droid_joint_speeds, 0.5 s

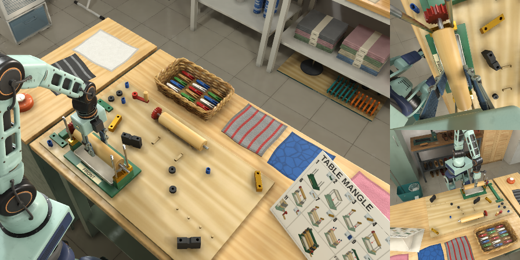R joints 23 11 18 134 -7 35 -71, 356 -39 129, 0 -1 -100, 95 -32 0, 48. Torso joints 415. Base. Camera -270 -619 1253, 58 20 -79, 37 -93 3

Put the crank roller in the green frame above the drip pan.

[-0.02, 0.06, -0.02, 0.02, -0.04, -0.07, 0.03, 0.73, 0.000, 0.000, 0.000, 0.000]
